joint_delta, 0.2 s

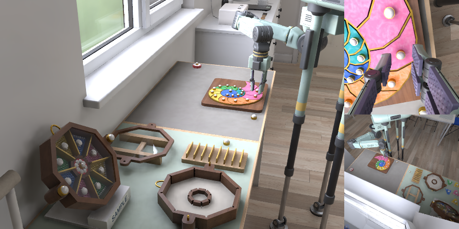R joints -23 97 -77 137 -75 94 -139, 210 320 69, 0 0 -100, -86 -51 0, 28. Torso joints 571. Base. Camera -1047 1415 756, 79 -42 -45, -47 -88 0

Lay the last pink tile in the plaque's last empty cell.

R505524561491560525501536 B500500500
